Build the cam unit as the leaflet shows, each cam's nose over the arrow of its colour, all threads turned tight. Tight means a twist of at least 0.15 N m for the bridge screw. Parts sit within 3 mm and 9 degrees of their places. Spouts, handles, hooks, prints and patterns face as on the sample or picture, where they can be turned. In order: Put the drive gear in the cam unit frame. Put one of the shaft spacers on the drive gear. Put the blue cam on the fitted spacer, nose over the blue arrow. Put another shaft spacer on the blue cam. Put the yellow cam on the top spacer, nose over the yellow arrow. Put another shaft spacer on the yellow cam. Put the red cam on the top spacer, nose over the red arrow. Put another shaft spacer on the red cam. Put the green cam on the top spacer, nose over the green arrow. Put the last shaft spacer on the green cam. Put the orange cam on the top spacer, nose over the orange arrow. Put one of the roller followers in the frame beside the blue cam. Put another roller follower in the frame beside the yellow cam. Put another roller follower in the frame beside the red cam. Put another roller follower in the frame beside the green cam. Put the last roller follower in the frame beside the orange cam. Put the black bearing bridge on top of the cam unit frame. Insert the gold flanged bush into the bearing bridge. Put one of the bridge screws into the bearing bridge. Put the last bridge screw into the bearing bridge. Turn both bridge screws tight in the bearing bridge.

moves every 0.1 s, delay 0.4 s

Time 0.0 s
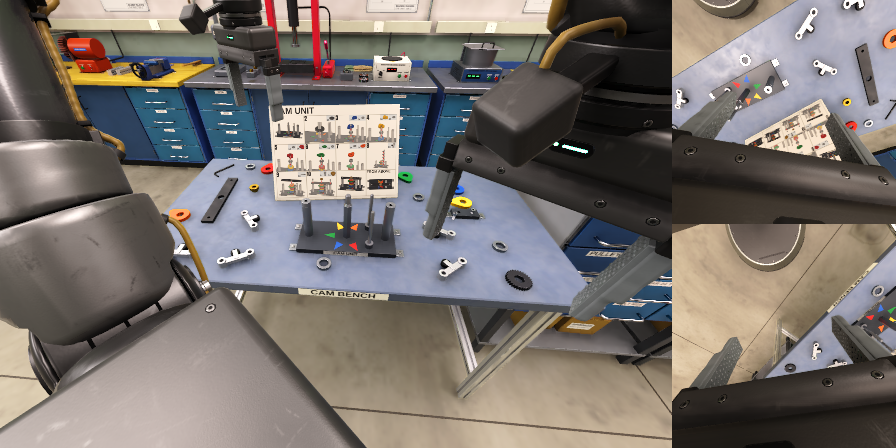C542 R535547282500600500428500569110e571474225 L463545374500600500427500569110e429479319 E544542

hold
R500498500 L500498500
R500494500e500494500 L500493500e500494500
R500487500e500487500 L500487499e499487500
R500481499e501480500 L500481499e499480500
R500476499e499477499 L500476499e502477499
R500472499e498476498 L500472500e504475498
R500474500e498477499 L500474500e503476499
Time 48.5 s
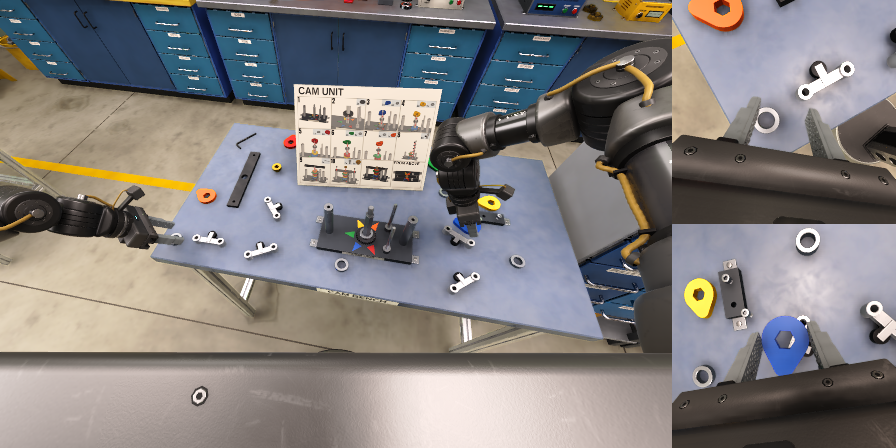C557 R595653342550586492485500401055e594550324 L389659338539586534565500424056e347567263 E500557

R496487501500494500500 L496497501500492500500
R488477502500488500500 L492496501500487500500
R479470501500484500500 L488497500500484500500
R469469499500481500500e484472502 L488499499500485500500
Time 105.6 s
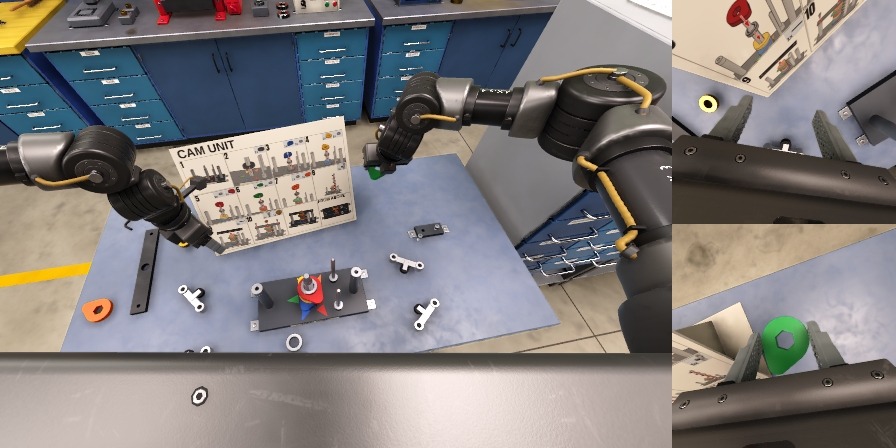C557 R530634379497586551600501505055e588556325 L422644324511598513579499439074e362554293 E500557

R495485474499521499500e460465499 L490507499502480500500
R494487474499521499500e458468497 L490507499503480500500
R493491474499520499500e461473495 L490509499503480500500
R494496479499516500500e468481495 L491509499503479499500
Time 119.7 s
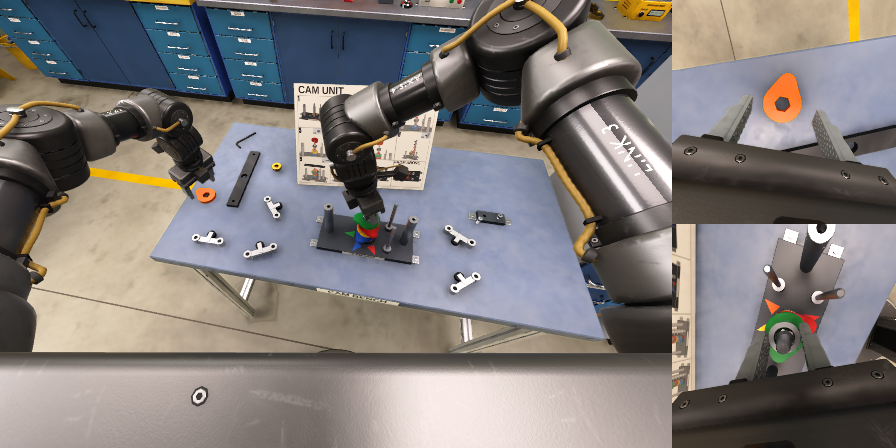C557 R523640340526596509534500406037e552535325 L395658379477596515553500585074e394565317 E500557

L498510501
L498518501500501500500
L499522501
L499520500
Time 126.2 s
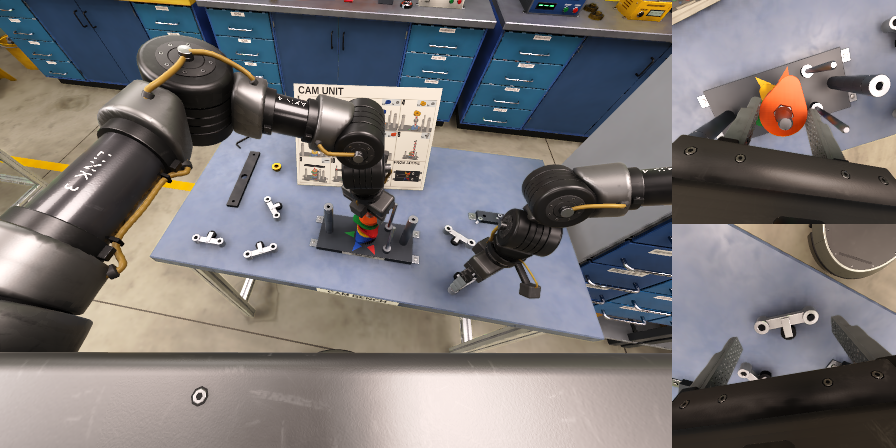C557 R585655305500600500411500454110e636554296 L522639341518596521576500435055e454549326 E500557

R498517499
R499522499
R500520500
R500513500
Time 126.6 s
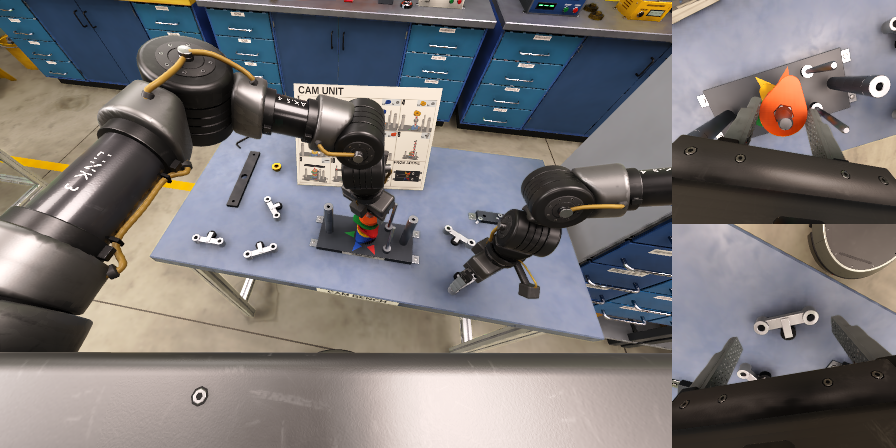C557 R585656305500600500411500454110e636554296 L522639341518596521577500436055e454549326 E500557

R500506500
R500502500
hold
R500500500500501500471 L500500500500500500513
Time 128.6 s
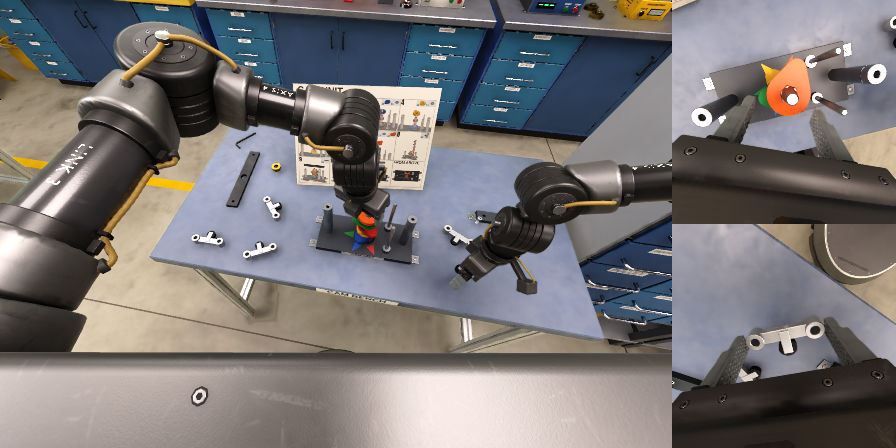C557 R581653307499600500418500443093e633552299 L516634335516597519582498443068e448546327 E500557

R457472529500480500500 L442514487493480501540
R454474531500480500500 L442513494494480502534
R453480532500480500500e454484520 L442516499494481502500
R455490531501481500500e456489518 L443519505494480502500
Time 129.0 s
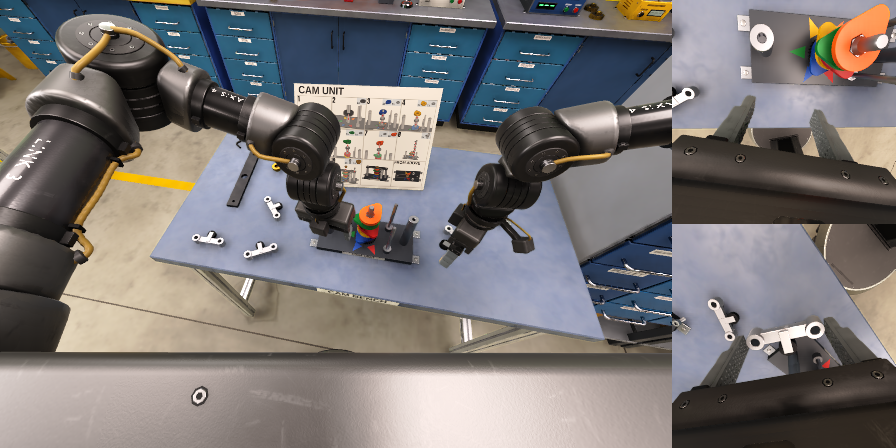C557 R568635317500600500438500422093e621539309 L496636324512598514595493468068e434544327 E500557

R461500527501483500500 L446522509494480502500
R475509518501488501500 L451526513495481503500
R488511509500493501500 L458527514496482503500
R498508502 L472525511497486503500
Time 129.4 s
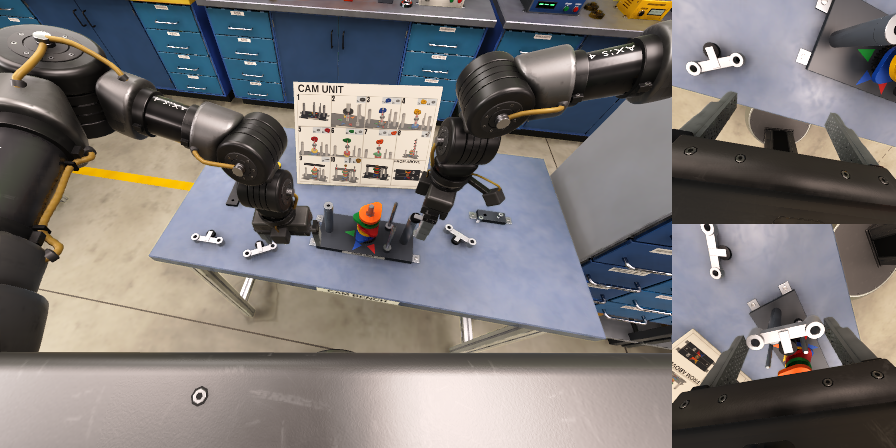C557 R549624329500600499463499407093e603530318 L472641321506599508600494496110e413547325 E500557

R501503500500499500500 L485520506498490502500
L495512502
hold
L500500500
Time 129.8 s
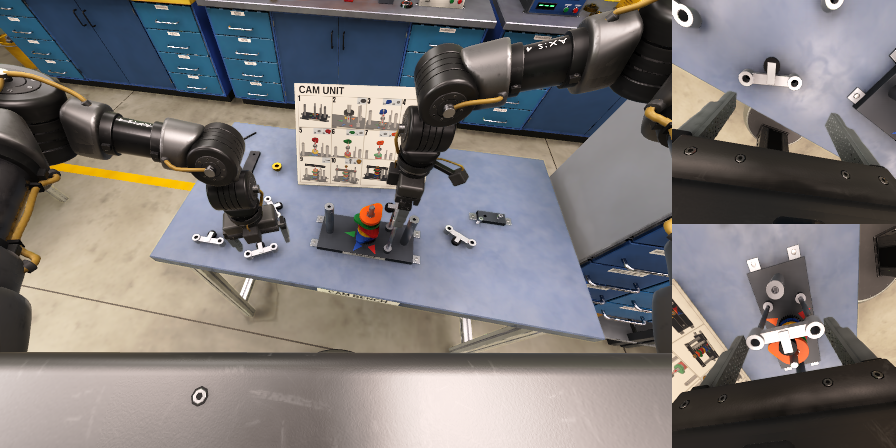C557 R538627337500600500480500402093e592532322 L452652326502600502597497524110e397555319 E500557

hold
hold
hold
hold
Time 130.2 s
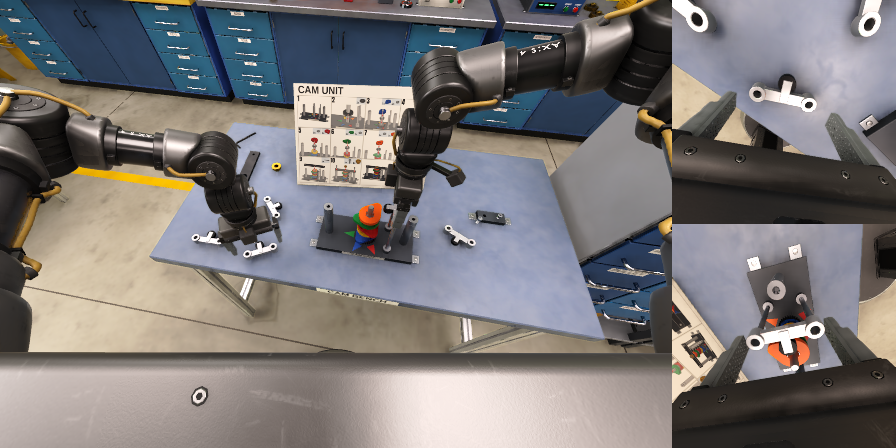C557 R538628337500600500481500402093e590532323 L447657328500600500595500533110e395559318 E500557

hold
L501499499
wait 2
L500500500
hold
R500501499
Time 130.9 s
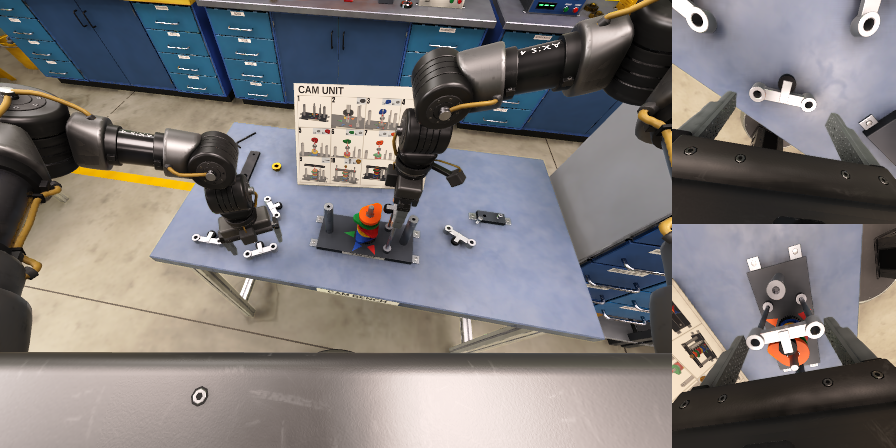C557 R538628337500600500481500402093e590532323 L448657328500600500595500532110e395558318 E500557

R500503499
R501507499500499500500
R501512500
R500520500
R500528500
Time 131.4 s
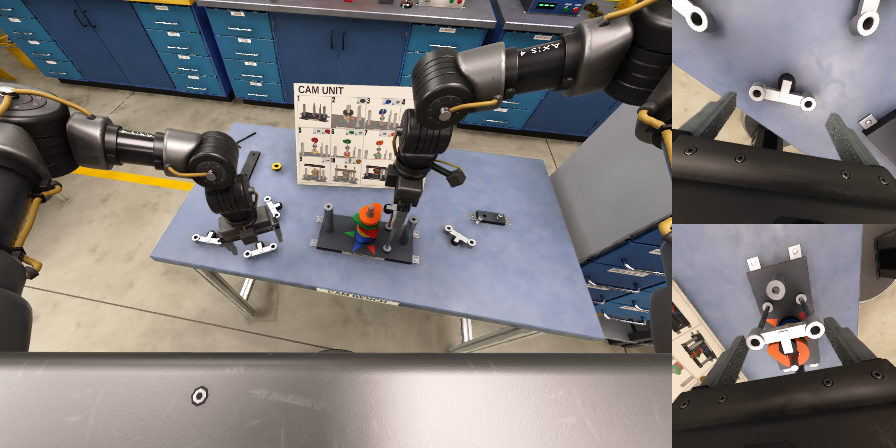C557 R538628337500600500481500402093e590532323 L448657328500600500595500532110e395558318 E500557

R500535500
R500540500e495528504
R500539500e494527503
R500533500e495521503
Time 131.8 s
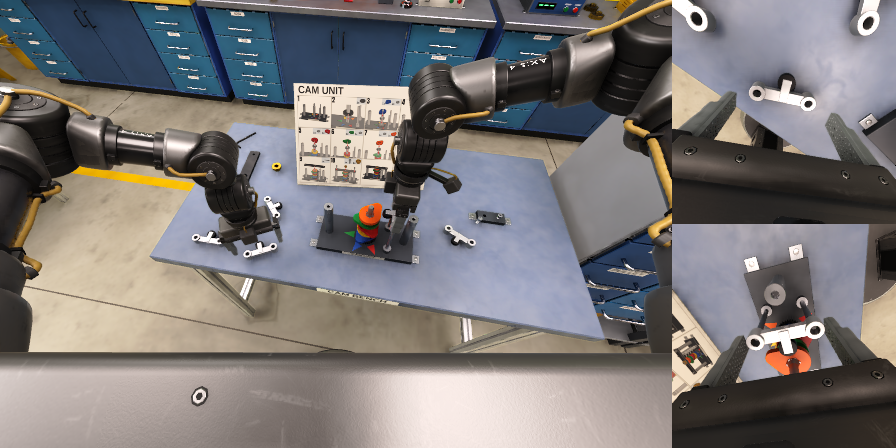C557 R538634337500600499482499402093e590536323 L448657328500600500595500532110e395558318 E500557

R500523500
R501514500
R501507500
hold
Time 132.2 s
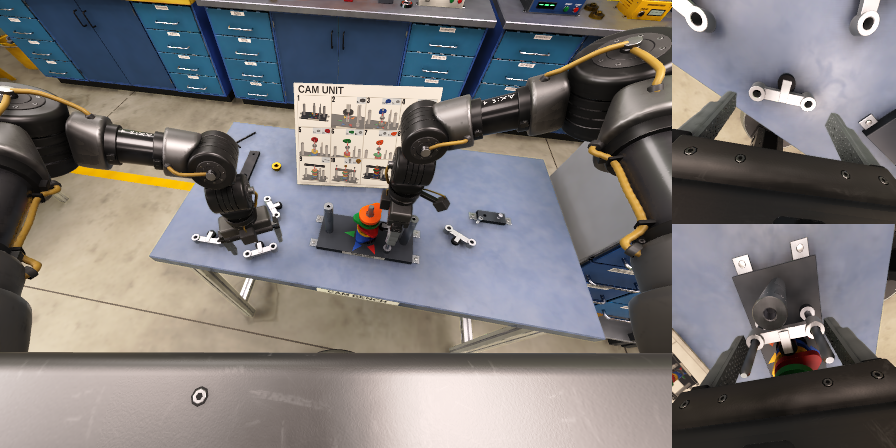C557 R538649337500600499482499402093e588547325 L448657327500600500595500532110e395558318 E500557

hold
R500499500
hold
L500501500
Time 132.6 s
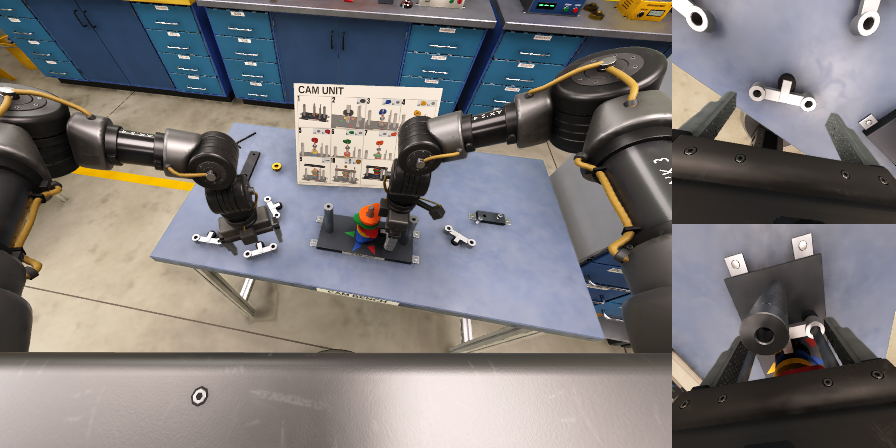C557 R538656337500600499482499402093e587552325 L448657327500600500595500532110e395559318 E500557

L499504500500499501500
L499509501
L499516501
L499522501
L499520500e503511500
L500514500
L500506500
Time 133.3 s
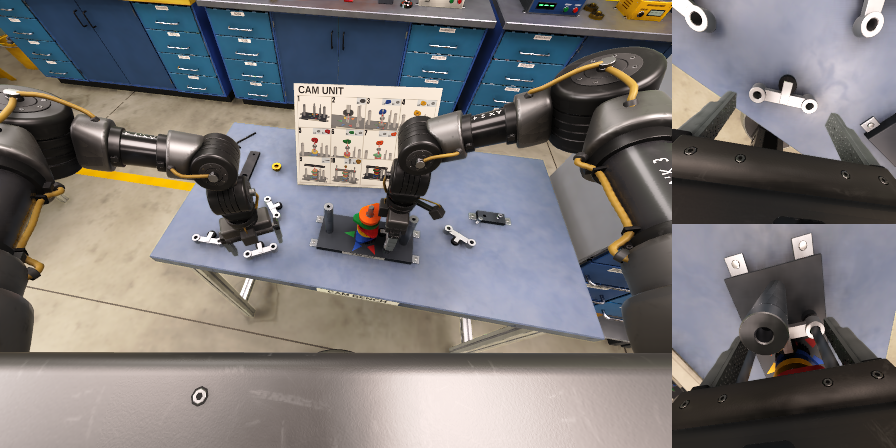C557 R538655337500600500482500402093e587552325 L447659328500600500594500533110e396560318 E500557

hold
hold
R501500500500500500513 L500500500500500500471
hold
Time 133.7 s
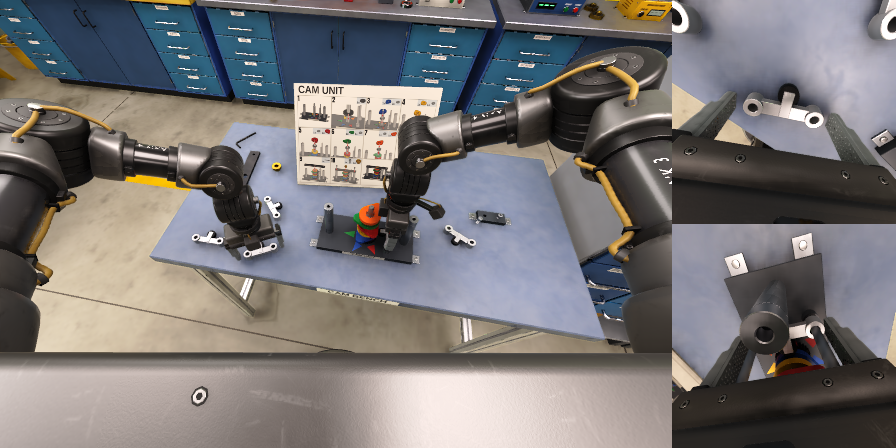C557 R538655337500600500482500402093e587552325 L447666328500600500594500533110e397564318 E500557

hold
hold
hold
hold
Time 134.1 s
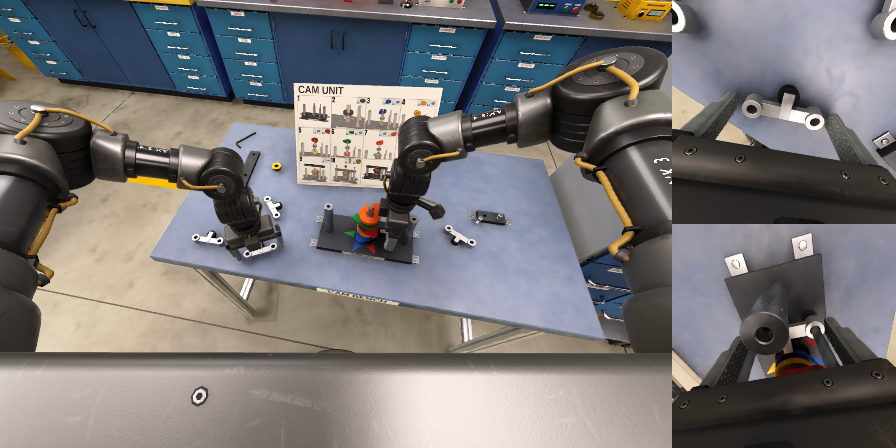C557 R538655337500600500482500402101e587552325 L447667328500600500594500533101e397565318 E500557

hold
hold
L499499499
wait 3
R500493499 L500495500500499500500
R501486499500499500500 L500490500500497500500
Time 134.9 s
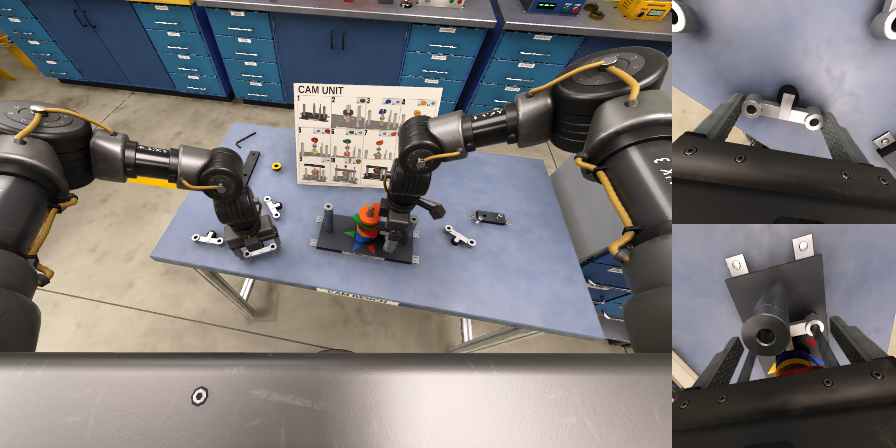C557 R538655337500600500482500402106e587552325 L447667328500600500594500533093e397565318 E500557

R506483499500494500500 L502486500500492500500
R514485498500488500500 L504483498500487500500
R523488497500483500500 L506481497500483500500
R530492496500480500504 L509481496500481500500
R532496496500479500500 L511484495500482500500
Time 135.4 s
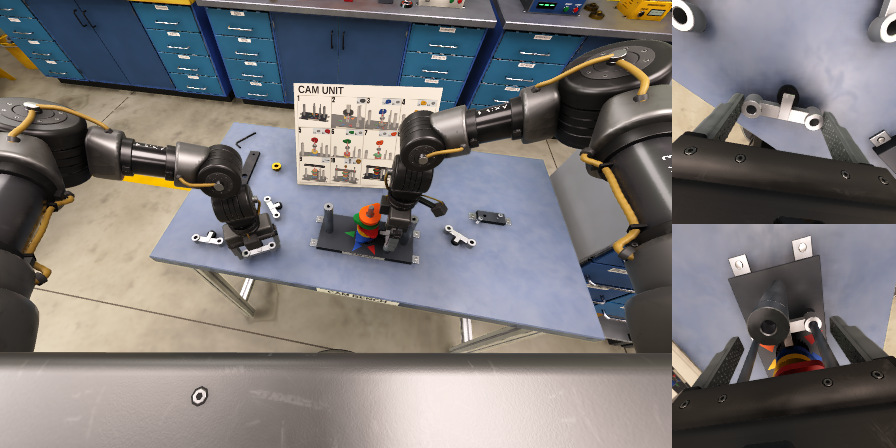C557 R538652337500600500483500401106e588550325 L447664328500600500593500536093e396563318 E500557

R532499496500480500500 L511487495500484500500
R531500496500480500500e526493489 L508492496500488500500
R531501497500480500500 L505496497500492500500
R531504496500479500500e527503487 L502499498
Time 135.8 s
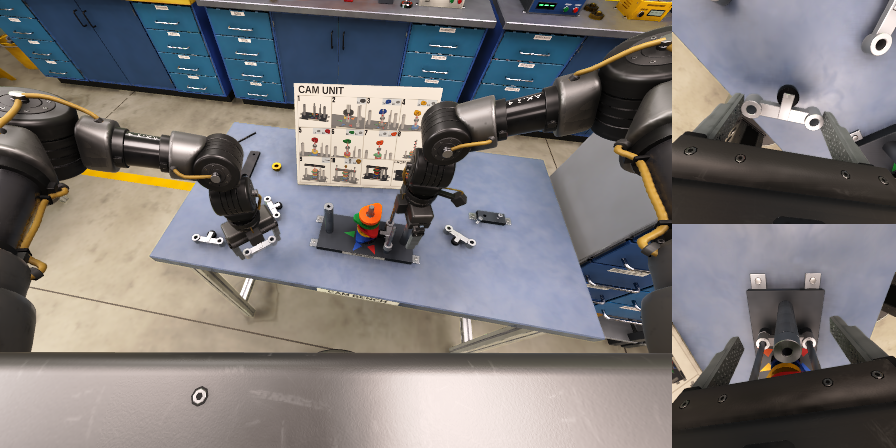C557 R548647336500600500508500400106e596545323 L450657327500600500582500557093e397560319 E500557

R531506496500479500500e527509486
R528509496500481500500e524509487
R523510497500484500500
R515510499500488500500
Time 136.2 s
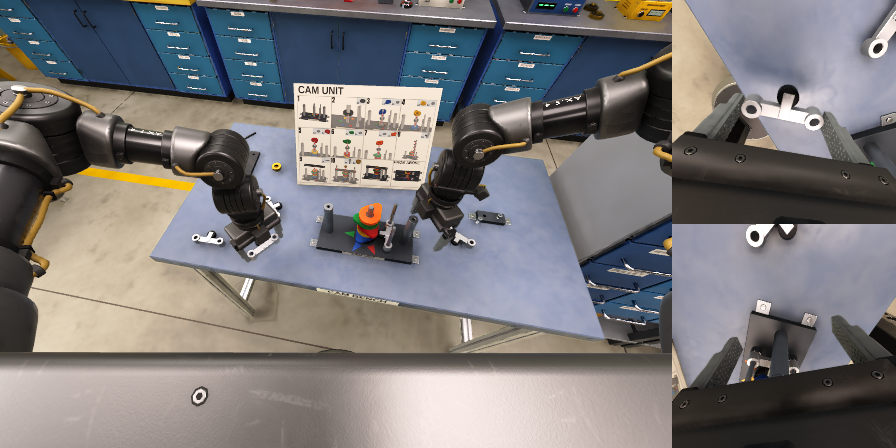C557 R561648334500600500536500407110e606543318 L453655325500600500572500569093e399559320 E500557

R507508500500492500500e505508497
R502505500e504508498
hold
hold
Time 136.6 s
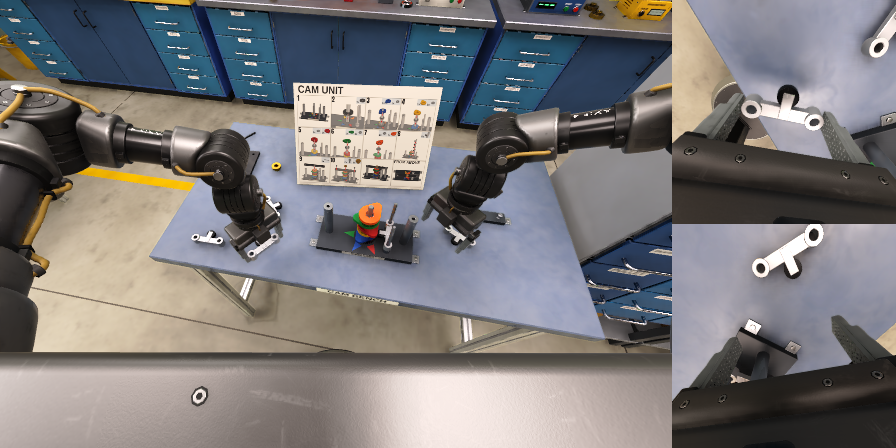C557 R571651333500600500558500419110e616546313 L453654325500600500572500569093e398559320 E500557

hold
hold
hold
hold
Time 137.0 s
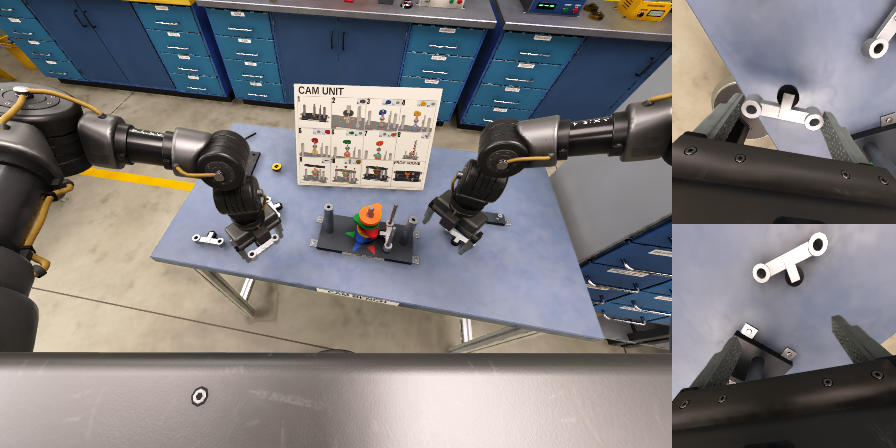C557 R573654333500600500562500422110e618549312 L453655325500600500572500569093e399559320 E500557

R499499499
hold
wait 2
B504500495
R500500500 B517500482
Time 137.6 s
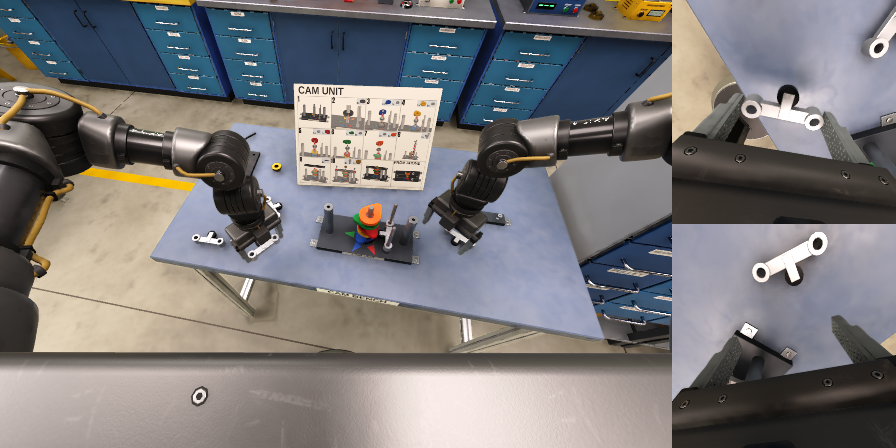C557 R572654333500600500562500422110e618549312 L453655325500600500572500569093e399559320 E500557

L501500501 B533499463
R502503504 B544498447
B546497443
R503503502500500500500 B540497451
B526498467
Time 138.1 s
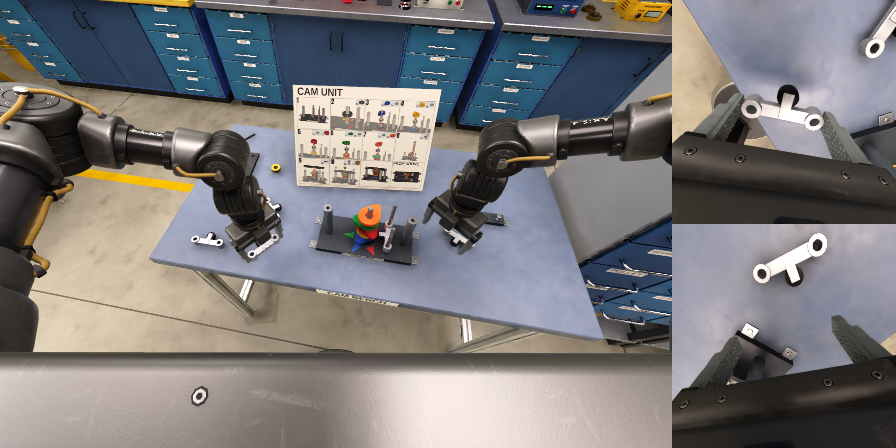C557 R572653334500600500562500422110e618549314 L453655326500600501572500569093e399559322 E500557

hold
R496495492 L496497490
hold
hold
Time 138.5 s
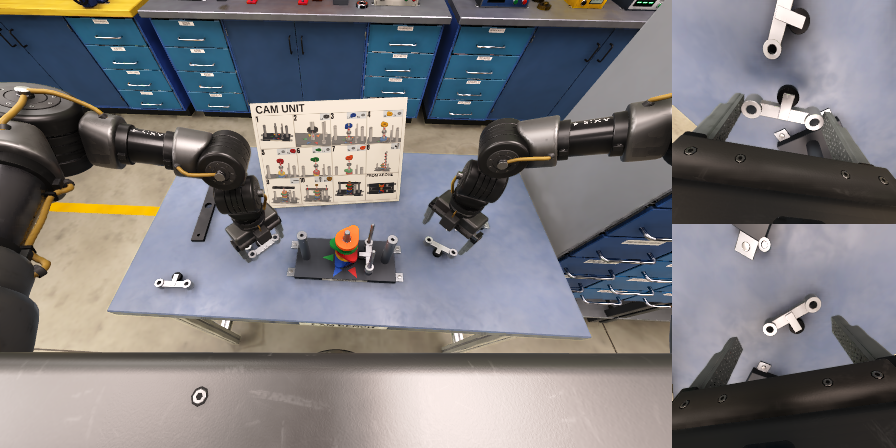C558 R572654332500600499562499422110e617549309 L453655324500600499572501569093e399559317 E500557

hold
hold
R501503505
hold
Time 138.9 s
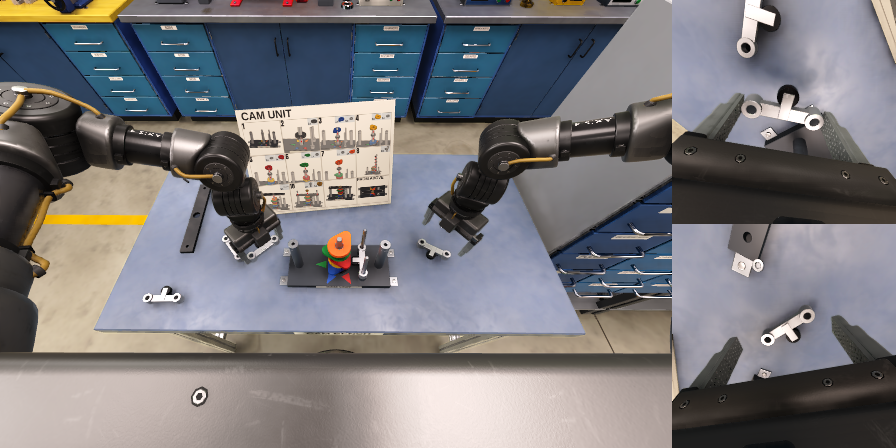C557 R572653332500600500562500422110e618549312 L453655324500600500572500569093e399559319 E500557

L499497496
hold
B500500500
R500502502500498500500 L501495502
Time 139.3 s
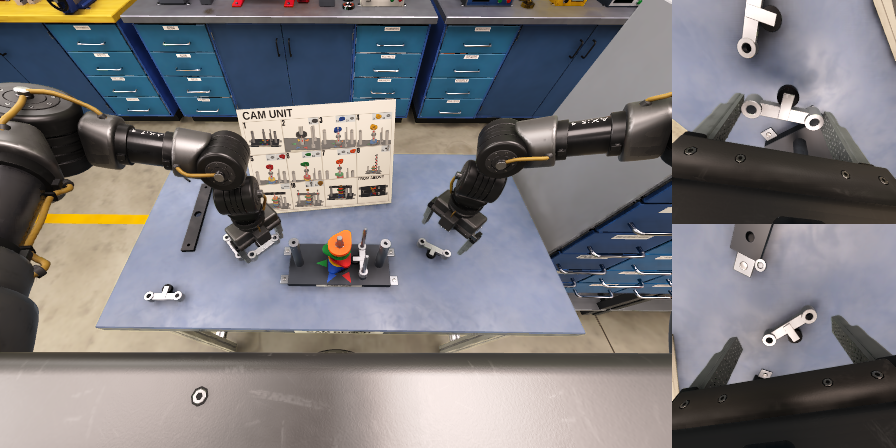C558 R572654332500600500562500422110e617549311 L452655324500600499572501569093e398559318 E500557

R499502499500494500500 L501487501
R497502495500489500500 L503472499500497500500e501476502
R496503493500485500500e499500501 L507461497500492500500e507461504
R497506494500482500500 L520455497500488500500e518456507
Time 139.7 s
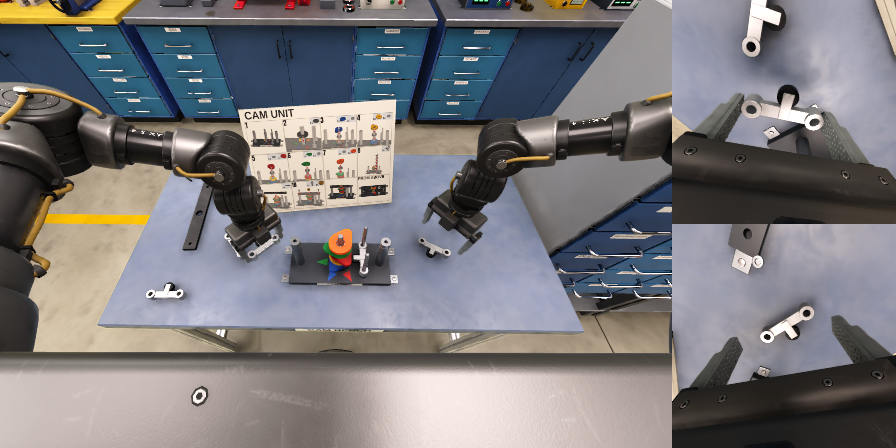C557 R572653333500600500562500422110e618549313 L453655325500600500572500569093e399559320 E500557

R498508496500482500500e499508501 L534457497499485500500e533456508
R499508498500485500500e502511500 L546463496499483500500e543464510
R500505499500490500500e503510498 L551470495500483501500e550473509
R501501500500495500500e502505499 L555475494500483500500e554476507
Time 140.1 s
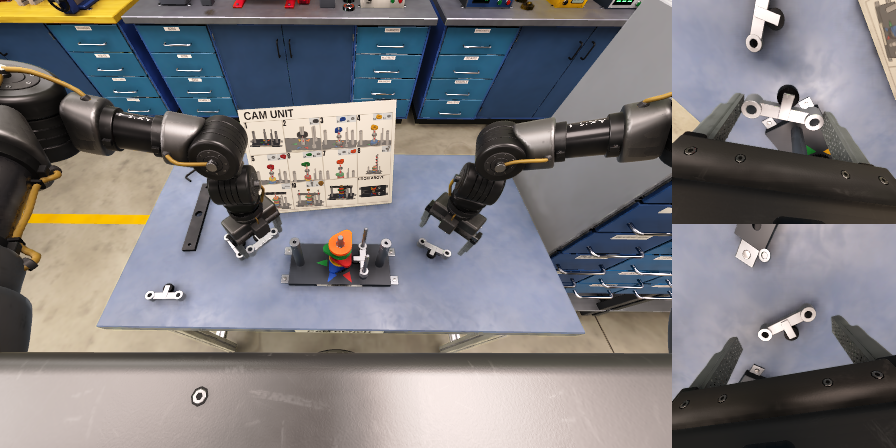C557 R571654332500600500572500431110e617549313 L454645325500600500568500573093e400550321 E500557

R500501499 L557481494500483500500e558476503
L558486494500483499500e556485501
L559491494500483500500e557494499
L559496494500483499500e553503498
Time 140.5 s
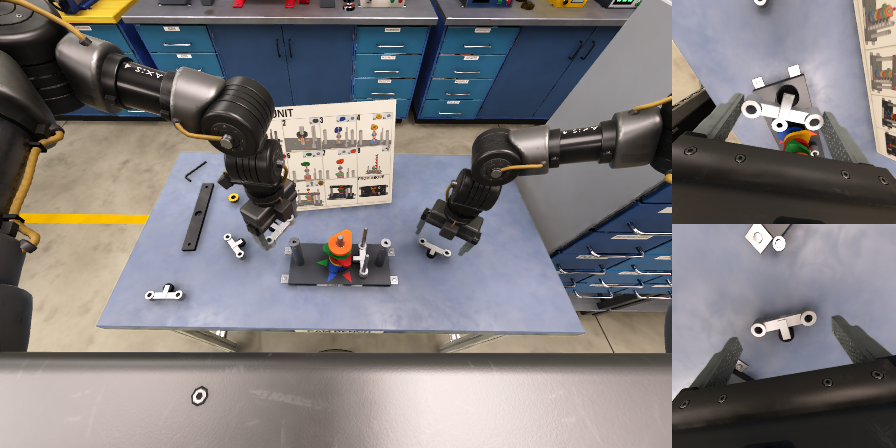C557 R570657330500600500585500448110e617552312 L470630323499600500550500586093e415535324 E500557

L558500494500483499500e554506495
L550508495500485500500
L540514496501487500500
L526516497501490499500
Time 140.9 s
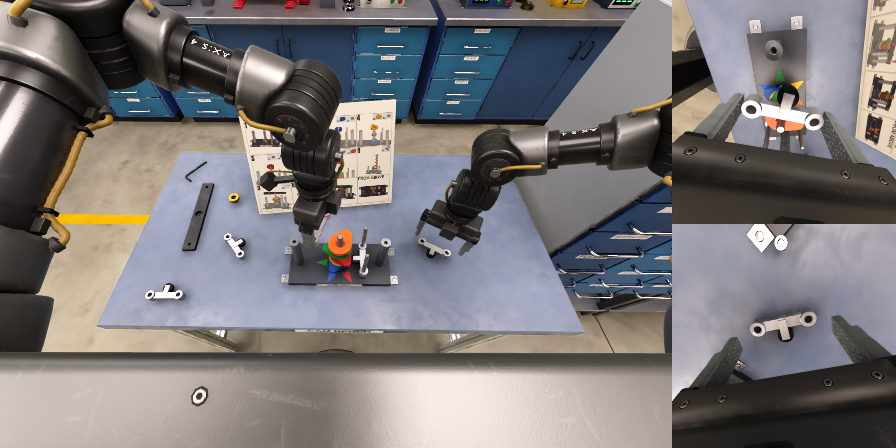C557 R570657331500600500586500449110e617553313 L494623321499600500528500596093e439529325 E500557

L511514499500494499500
L502508500
hold
L500500500501500500500
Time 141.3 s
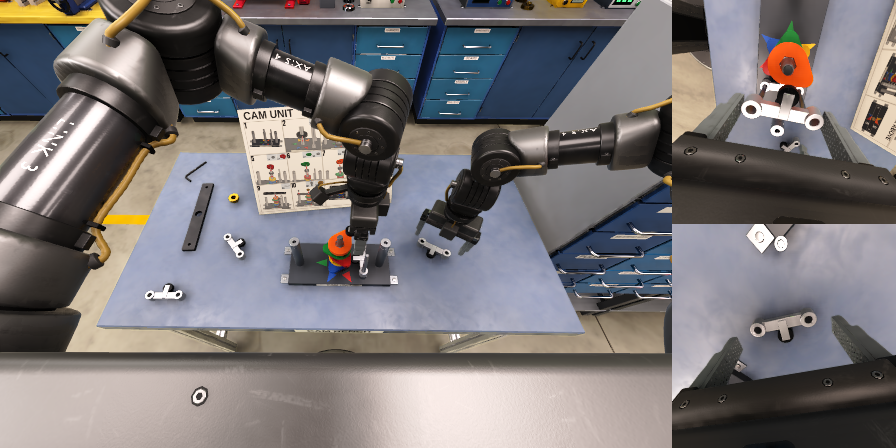C557 R570657331500600500586500449110e617553313 L515626319499600500506500600093e459533323 E500557

hold
hold
L499499500
hold
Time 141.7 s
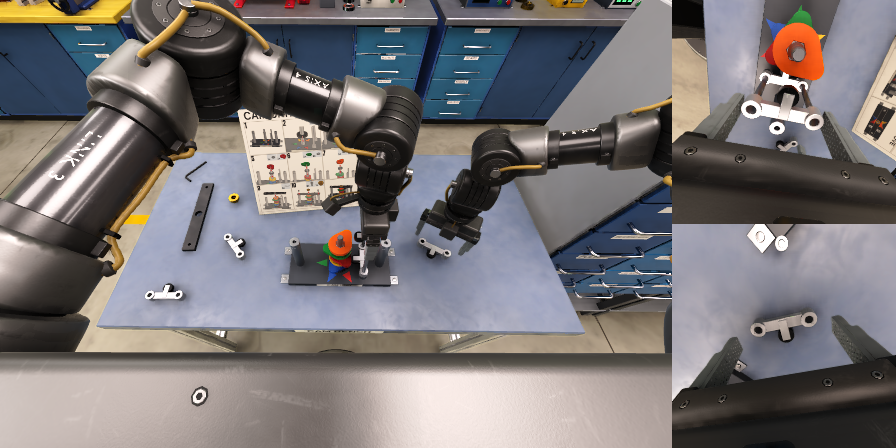C557 R570657331500600500586500449110e617553312 L518630319500600499501501600093e463537322 E500557

L499502500
L499506500
L499513500
L499520500
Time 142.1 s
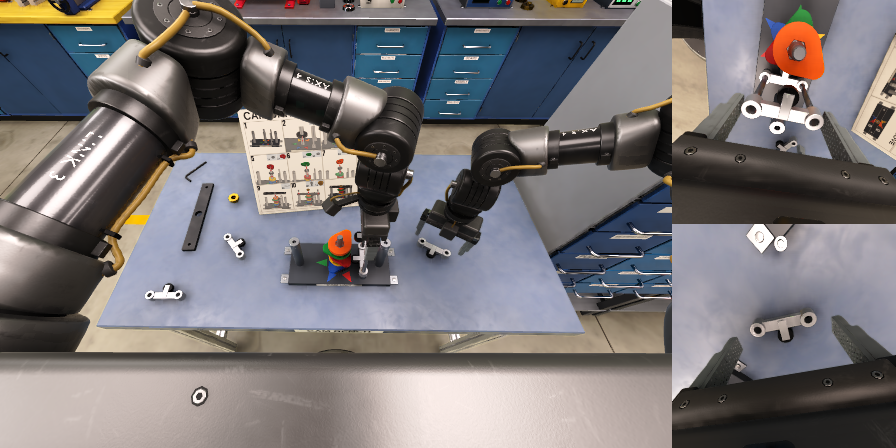C557 R570657331500600500586500449110e617553313 L518630319500600500501500600093e462537323 E500557

L499529499
L499536500
L499540500
L500537500e506526499
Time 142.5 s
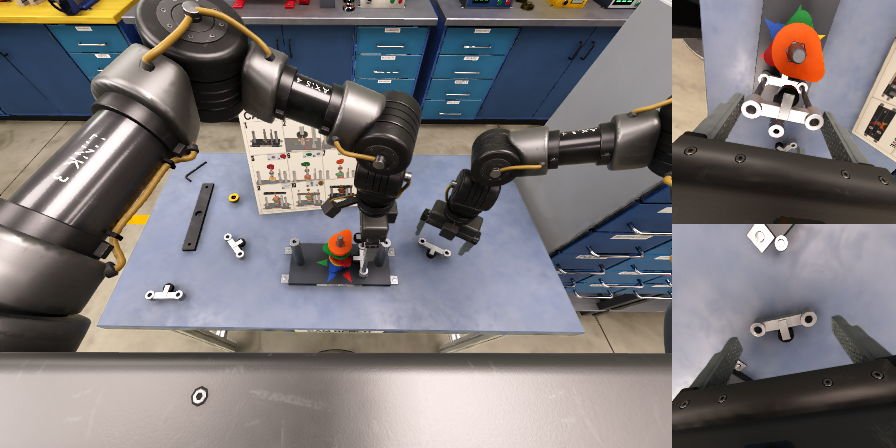C557 R570657331500600500586500449110e617553313 L518633319500600500501500600093e463539323 E500557

L500526500e505516498
L500515500
L500506500
hold
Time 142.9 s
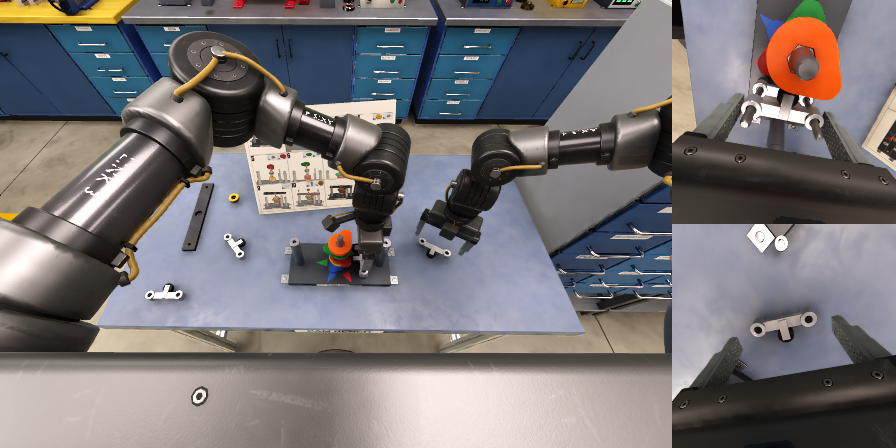C557 R570657331500600500586500449110e617553313 L518647319500600500501500600093e464549323 E500557

hold
R499504500
R499509501
R499517501
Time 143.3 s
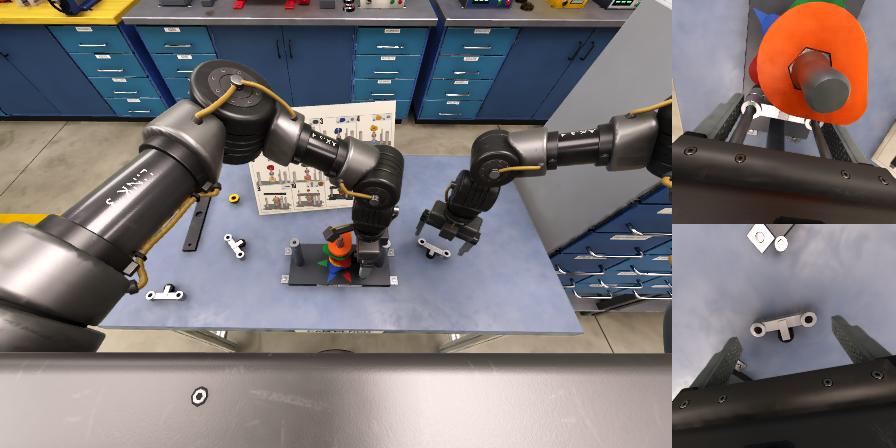C557 R570658331500600500586500449110e617554313 L518655319500600500501500600093e465555323 E500557

R499522501
R499520500
R500514500
R500506499
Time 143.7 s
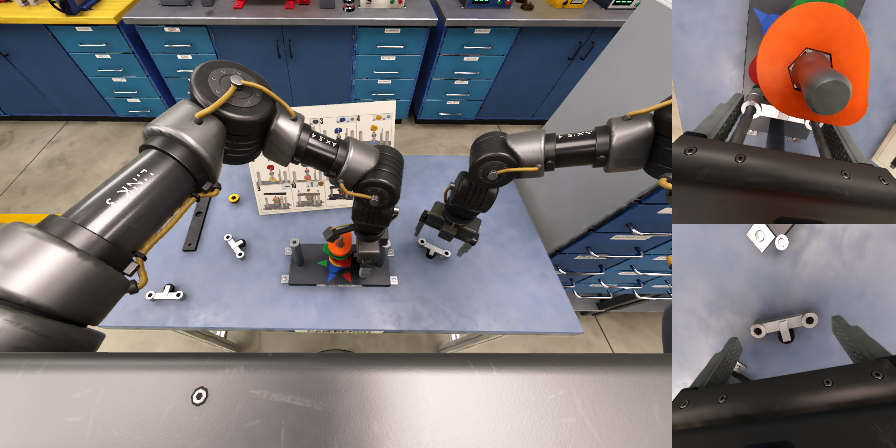C557 R570660331500600500586500449110e616555313 L518655319500600500501500600093e465555323 E500557

R500502499500501500500
hold
R500500500500500500471 L499500499500500500513
hold
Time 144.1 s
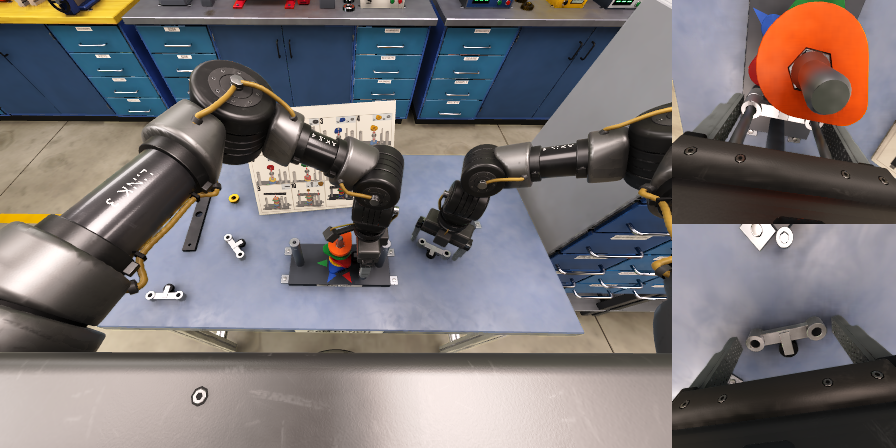C557 R570667331500600500586500449110e615560313 L518655319500600500501500600093e465555323 E500557

R500499500 L500500500
hold
hold
hold
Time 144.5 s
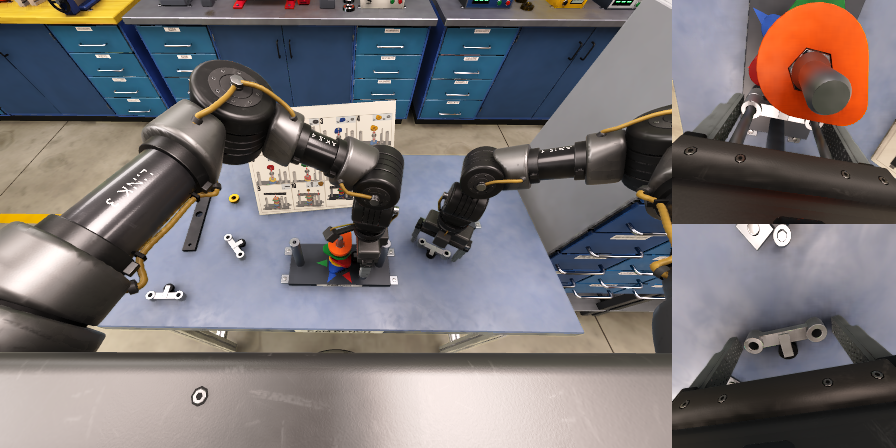C557 R570668331500600500586500448106e615561313 L518655319500600500501500600093e465555323 E500557

R500493500500501500500 L500491499
R499484500500504500500 L497483500500501500500
R497471499500509500500 L485476503500506500500
R494461498500514500500 L470476506500512500500
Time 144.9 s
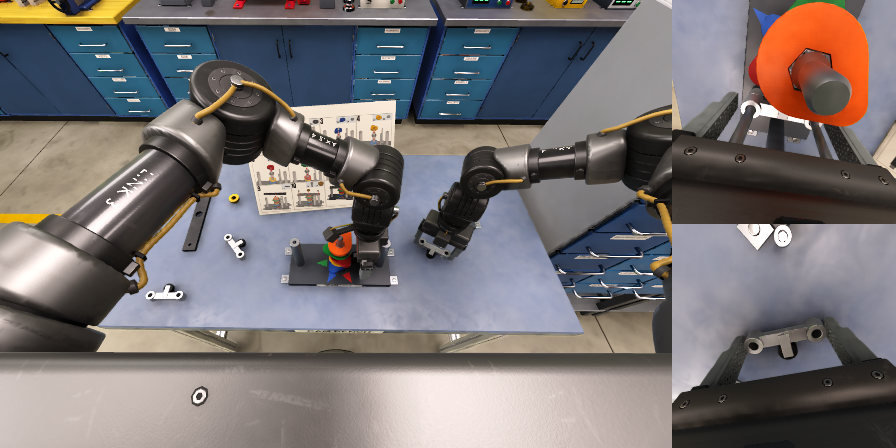C557 R570668331500600500586500449093e615561313 L518655319500600500501500600106e465555323 E500557

R488453498500518500500 L454480509500517500500
R481451496500520500500e494468504 L444488508500519500500e450480508
R474455494500520500500e486468508 L440494506499519500500e447484505
R469459492499520500500 L440497503499520500500e444487503
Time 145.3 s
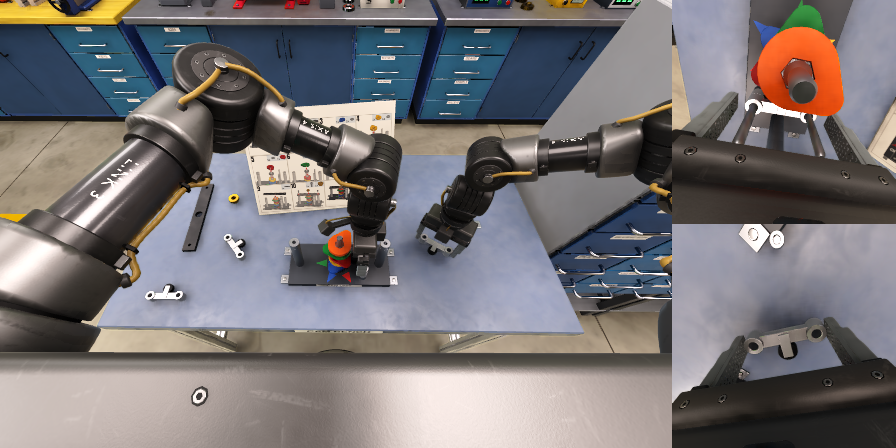C557 R569660331500600500581500441093e616557313 L514648319500600500506500600106e462551324 E500557

R463464491499521500500 L440498501500520500500e443490500
R458470490499521500500 L439500499500519500504e445493496
R454477489500521500500 L440501497500519500500e445494493
R451482488500521500500e453479515 L439503495500520500500e445496489
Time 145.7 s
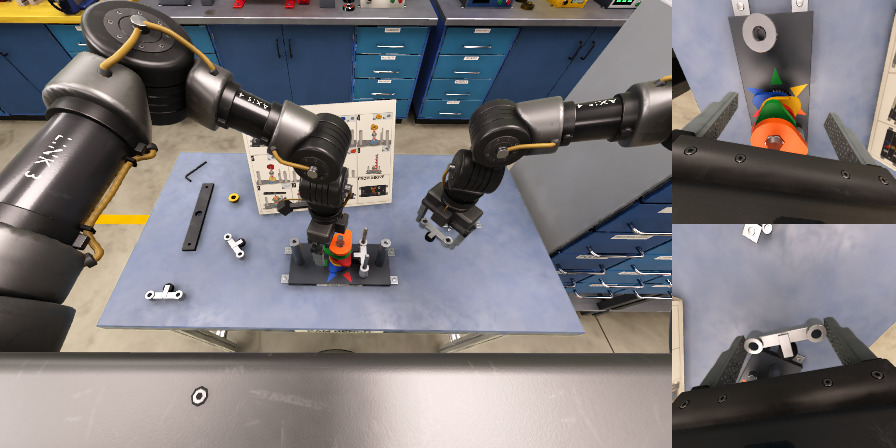C557 R562640329500600501562501421093e615545314 L492643322500600500532500595106e443542327 E500557

R449488487500521500500e449481514 L440504493500520500500
R450494488499520500500e449490512 L441504491500519501500e442506482
R454500489499519500500 L442504489500519501500e440511478
R459505490500517500500 L442506487500520501500e440513473
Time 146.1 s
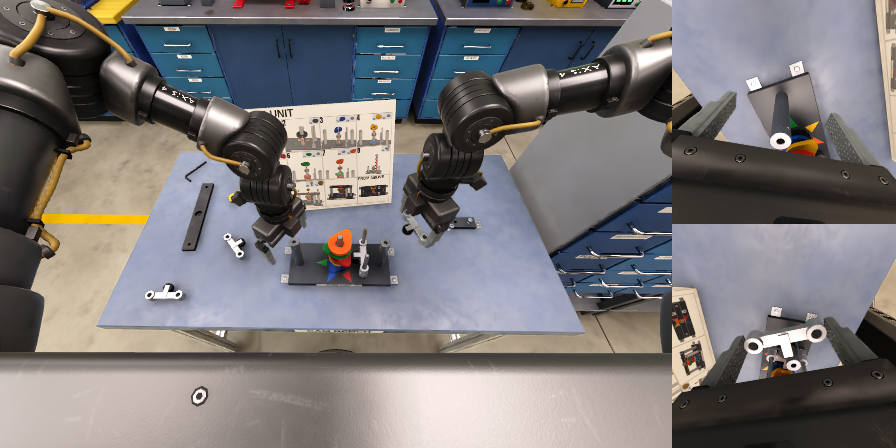C557 R544629325500600500536501407093e602536319 L467643322500600500557500582110e420539325 E500557

R472507493500512501500 L443507485500520500500e438516466
R485508495500508501500 L443508483500520500500e441516461
R495505498 L444507481500520500500e443517455
L446508479500520501500e447517451
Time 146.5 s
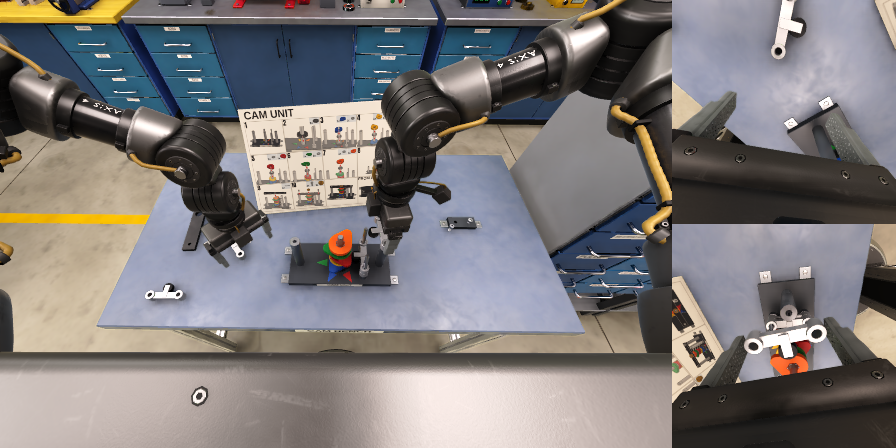C557 R525627320501600500509500400093e581532325 L443645318500600500578500563110e396540318 E500557

L446510477500519501500e453513449
Re500501500 L447512476500519501500e458511446
R500500500 L449514475500519500500e462514442
L454515475500518500500e469514444
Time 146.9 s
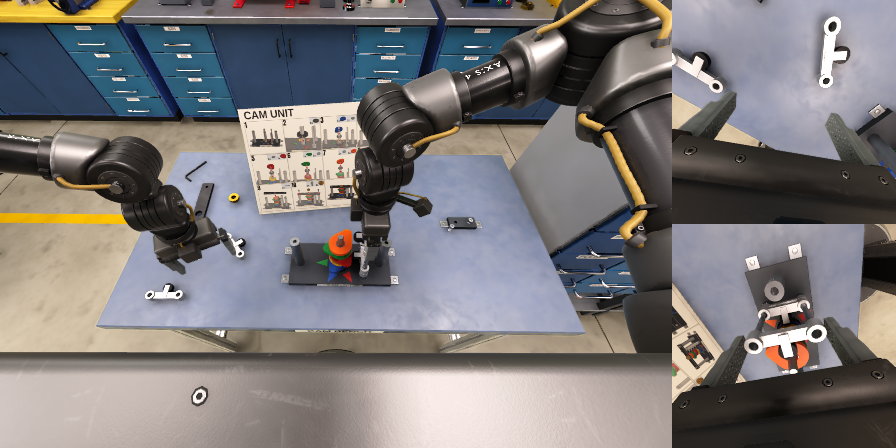C557 R519630318500600500499500400093e573534326 L420648310501600500592499539110e371546302 E500557

L467514480500514500500
L481511488500510501500
L494508495
hold
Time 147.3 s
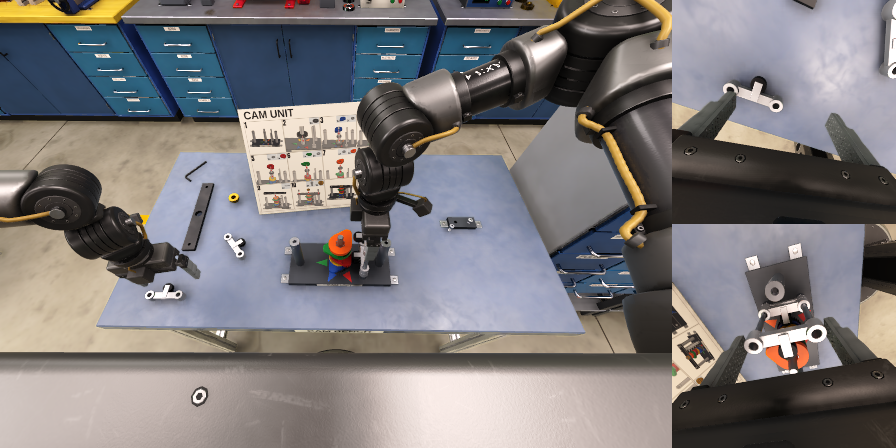C557 R519630318500600500499500400093e573534326 L399653300500600500599500513110e353552280 E500557

L500500500500500500500
hold
hold
hold
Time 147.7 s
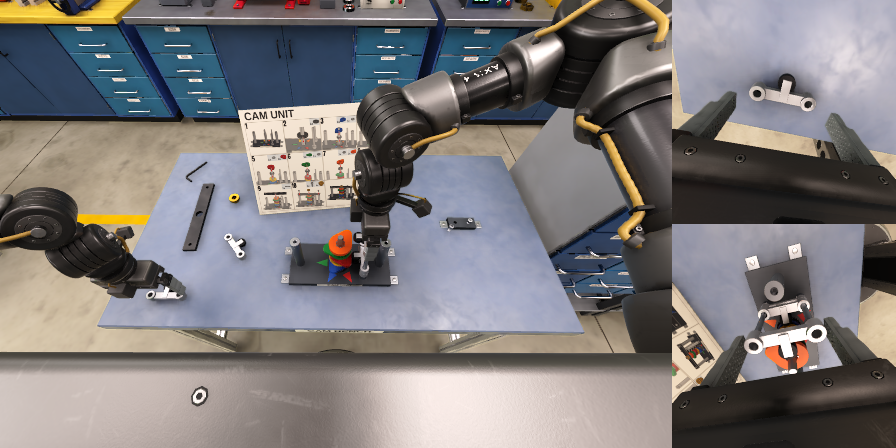C557 R519630319500600500499500400093e573535326 L391658296500600500600500501110e348556269 E500557

L501500501
R502500501 L502500501
hold
hold
